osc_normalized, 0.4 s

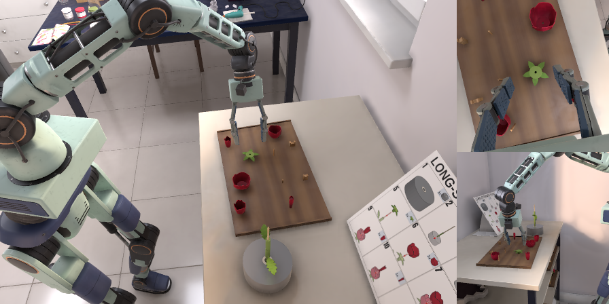R 482 323 887, 12 -41 -90, -95 -31 1, 72. Base. Camera 624 -424 1629, -19 66 -73, 98 20 -8

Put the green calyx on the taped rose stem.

[-0.001, 0.007, -0.020, 0.007, -0.006, 0.007, -0.04, 0.000, 0.000, 0.000]
